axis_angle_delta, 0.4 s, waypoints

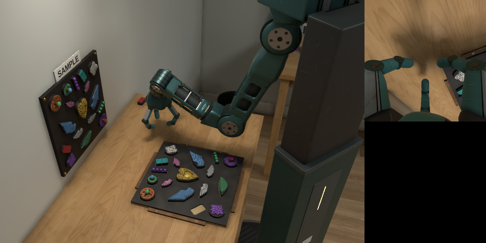R 422 203 53, 2 0 -100, -96 28 -2, 54, tips 0 -35 141, 31 18 140, -30 18 140. Base. Camera -556 720 906, 67 -42 -61, -54 -84 0

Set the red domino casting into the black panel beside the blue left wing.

position: 14.7 -2.6 0.0; rotation: 0.48 -0.43 -0.77 2.7; gripper: 5.4; thumb: 0.0 0.0 -0.1; index: 0.0 0.0 0.0; middle: 0.0 0.0 0.0
base: 0.0 0.0 0.0
